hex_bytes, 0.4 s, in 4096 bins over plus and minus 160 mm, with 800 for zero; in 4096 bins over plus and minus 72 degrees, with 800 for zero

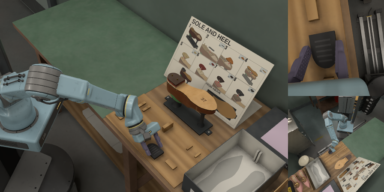R 23 1047 699, 42 75 -51, -77 0 -63, 47. Base. Camera 1073, 0 73 68, 100 0 0

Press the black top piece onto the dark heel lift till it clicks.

88B6BA62E8008008006D4800800800
